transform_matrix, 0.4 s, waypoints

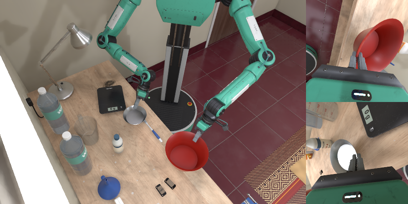R 552 -202 82, 51 -28 -82, -86 -19 -47, 3. L 751 165 152, 40 -26 -88, 73 -49 48, 7. Camera 1359 -5 1189, -61 -7 -79, -16 99 4
right matrix: 0.025 -0.862 0.507 0.552 -0.941 -0.192 -0.280 -0.202 0.338 -0.470 -0.815 0.082; gripper: 0.003
left matrix: 0.553 0.733 0.396 0.751 0.833 -0.486 -0.264 0.165 -0.001 0.476 -0.879 0.152; gripper: 0.007

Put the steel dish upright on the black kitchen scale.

right matrix: -0.190 -0.883 0.429 0.447 -0.921 0.009 -0.390 -0.305 0.340 -0.469 -0.815 0.076; gripper: 0.000
left matrix: 0.553 0.731 0.399 0.751 0.833 -0.485 -0.266 0.165 -0.001 0.479 -0.878 0.152; gripper: 0.000
